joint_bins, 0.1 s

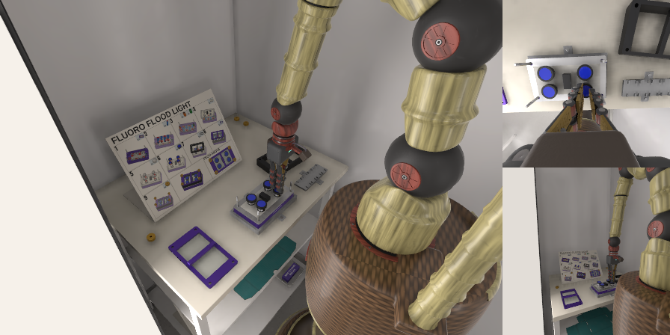R joints 29 8 38 121 1 12 -11, 350 -173 91, 1 0 -100, -33 -95 0, 12. Torso joints 345. Base. Camera 166 514 775, 29 -70 -66, -93 -38 0

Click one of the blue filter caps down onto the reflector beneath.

128 129 129 127 128 126 128 23 128 128 128 128
